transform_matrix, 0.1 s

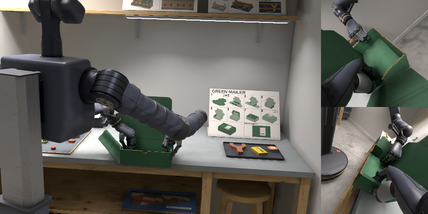R 566 -236 898, -2 10 -99, -28 95 10, 4, tips 14 37 123, 24 55 123, 5 57 120, -11 45 58, -22 42 51. L 536 -12 884, 9 3 -100, -34 94 0, 0, tips 17 -39 124, 24 -52 126, 6 -49 123, -10 -43 56, -22 -42 51. Base. Camera -881 -865 1504, 88 42 -23, 44 -90 3
right matrix: -0.960 -0.280 -0.024 0.566 -0.281 0.955 0.099 -0.236 -0.004 0.101 -0.995 0.898; gripper: 0.004; thumb: 0.014 0.037 0.123; index: 0.024 0.055 0.123; middle: 0.005 0.057 0.120; ring: -0.011 0.045 0.058; little: -0.022 0.042 0.051
left matrix: -0.937 -0.339 0.085 0.536 -0.338 0.941 0.029 -0.012 -0.090 -0.001 -0.996 0.884; gripper: 0.000; thumb: 0.017 -0.039 0.124; index: 0.024 -0.052 0.126; middle: 0.006 -0.049 0.123; ring: -0.010 -0.043 0.056; little: -0.022 -0.042 0.051
base: 0.000 0.000 0.000

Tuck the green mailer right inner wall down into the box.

right matrix: -0.965 -0.258 -0.054 0.567 -0.264 0.948 0.178 -0.235 0.006 0.186 -0.982 0.895; gripper: 0.000; thumb: 0.017 0.074 0.103; index: 0.022 0.048 0.120; middle: 0.005 0.049 0.116; ring: -0.011 0.044 0.056; little: -0.021 0.042 0.051
left matrix: -0.939 -0.335 0.082 0.536 -0.334 0.942 0.028 -0.014 -0.087 -0.001 -0.996 0.882; thumb: 0.019 -0.079 0.101; index: 0.018 -0.029 0.114; middle: 0.005 -0.037 0.116; little: -0.021 -0.041 0.052
